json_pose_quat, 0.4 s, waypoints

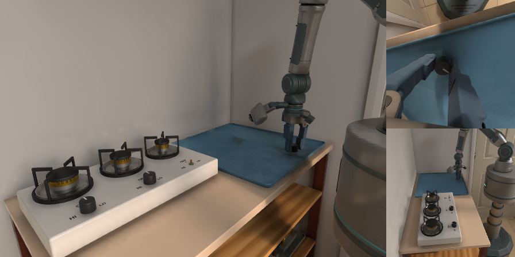R 445 -133 31, 1 0 -100, 31 95 0, 32. Base. Camera -118 664 387, 81 -51 -28, -54 -84 -3
{"arm": {"position": [0.445, -0.133, 0.031], "rotation": [0.004, 0.156, 0.988, 0.001], "gripper": 0.032}, "base": [0.000, 0.000, 0.000]}

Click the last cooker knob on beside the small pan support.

{"arm": {"position": [0.469, 0.029, 0.064], "rotation": [0.005, 0.285, 0.959, 0.003], "gripper": 0.030}}
